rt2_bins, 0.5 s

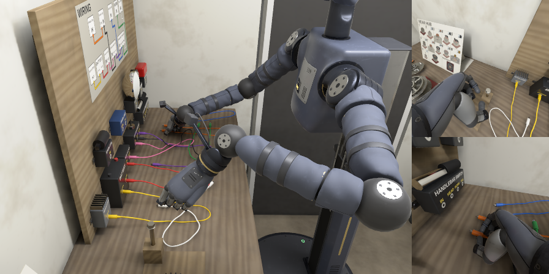R 607 -391 -4, 51 -7 -86, -15 -99 0, 2, tips 18 34 106, 19 57 107, 6 43 74, -10 40 66, -21 39 60. L 522 339 231, 26 -47 -85, -70 -70 17, 11, tips 18 -29 106, 18 -65 108, 6 -43 74, -10 -40 66, -21 -39 60. Base. Camera 466 983 781, -3 -86 -51, -100 3 1

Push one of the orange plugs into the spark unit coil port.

0 128 128 128 128 128 128 255 128 131 126 128 124 126 128 128 124 128 128 124 128 128 125 128 128 128 128 128 128 226 128 128 128 128 128 128 128 128 128 128 128 128 128 128 128 128 128 128
